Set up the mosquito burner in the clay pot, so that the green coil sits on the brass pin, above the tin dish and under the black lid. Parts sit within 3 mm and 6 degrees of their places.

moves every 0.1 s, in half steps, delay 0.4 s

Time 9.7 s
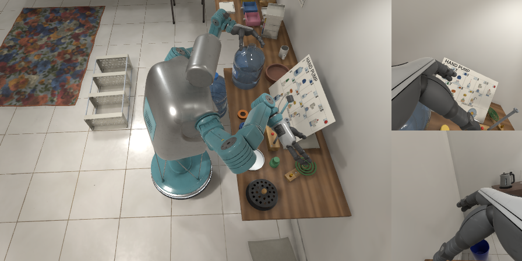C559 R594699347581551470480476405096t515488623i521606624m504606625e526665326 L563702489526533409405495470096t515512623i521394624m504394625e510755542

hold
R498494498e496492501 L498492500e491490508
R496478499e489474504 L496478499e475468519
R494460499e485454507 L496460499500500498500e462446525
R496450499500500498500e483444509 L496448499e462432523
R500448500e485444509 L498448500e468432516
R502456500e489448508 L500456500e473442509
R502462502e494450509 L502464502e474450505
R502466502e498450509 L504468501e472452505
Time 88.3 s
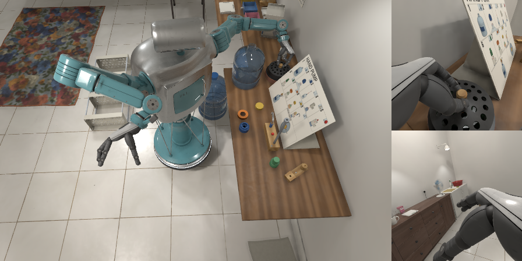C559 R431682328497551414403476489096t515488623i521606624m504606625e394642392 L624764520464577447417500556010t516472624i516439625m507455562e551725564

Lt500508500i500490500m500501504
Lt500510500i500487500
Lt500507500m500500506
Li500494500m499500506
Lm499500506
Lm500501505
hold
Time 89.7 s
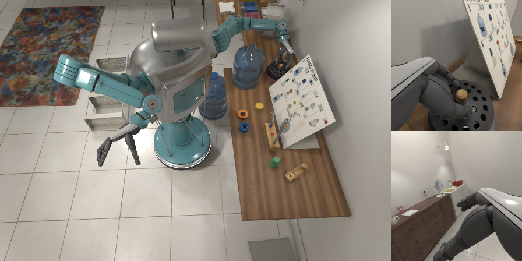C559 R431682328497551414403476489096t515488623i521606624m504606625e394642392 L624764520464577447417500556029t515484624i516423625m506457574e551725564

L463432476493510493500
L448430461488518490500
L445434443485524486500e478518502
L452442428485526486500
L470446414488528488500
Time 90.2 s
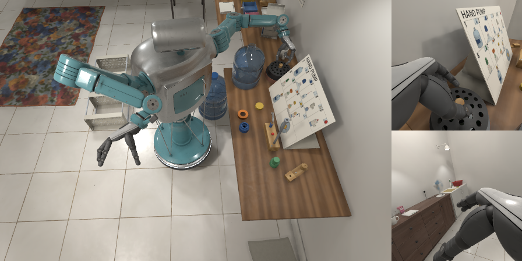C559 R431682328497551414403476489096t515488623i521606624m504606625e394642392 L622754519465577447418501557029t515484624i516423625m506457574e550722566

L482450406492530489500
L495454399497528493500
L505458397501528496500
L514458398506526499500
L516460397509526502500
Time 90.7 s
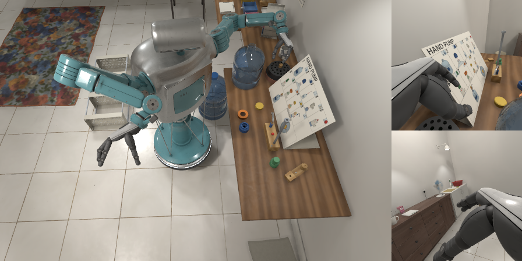C559 R431682328497551414403476489096t515488623i521606624m504606625e394642392 L610738503462576447432517572029t515484624i516423625m506457574e547724567

L515462395511524506500
L515464395514522508500
L512464400516522507500
L509466405514520508500
L503468416509514506500
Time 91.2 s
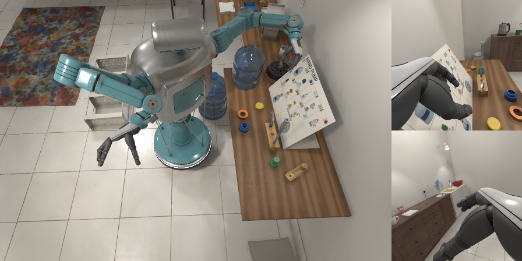C559 R431682328497551414403476489096t515488623i521606624m504606625e394642393 L611726477452578460454516587029t515484624i516423625m506457574e569713558

L498474433507510505500
L496478454505506503500
L496484468
L497490484
hold
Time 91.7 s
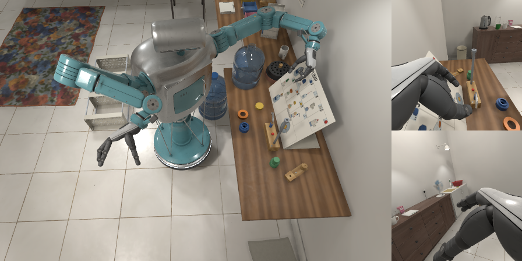C559 R431682328497551414403476489096t515488623i521606624m504606625e394642393 L613717452440578480470502596029t515484624i516423625m506457574e588697536

hold
hold
hold
hold
hold
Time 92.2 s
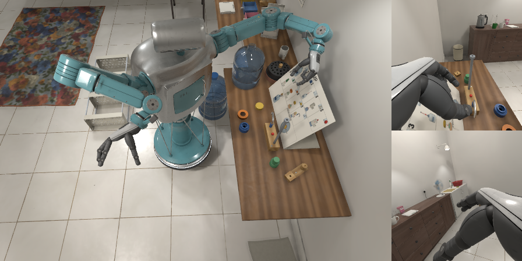C559 R431682328497551414403476489096t515488623i521606624m504606625e394642393 L612713444439577483473500596029t515484624i516423625m506457574e591693529

hold
hold
hold
hold
hold
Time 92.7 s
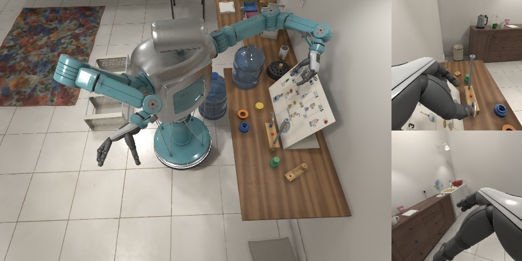C559 R431682328497551414403476489096t515488623i521606624m504606625e394642393 L612713444439577483473500596029t515484624i516423625m506457574e591693529

hold
hold
hold
hold
hold
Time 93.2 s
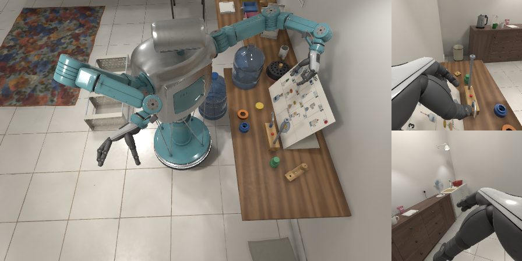C559 R431682328497551414403476489096t515488623i521606624m504606625e394642393 L612713444439577483473500596029t515484624i516423625m506457574e591693529

done
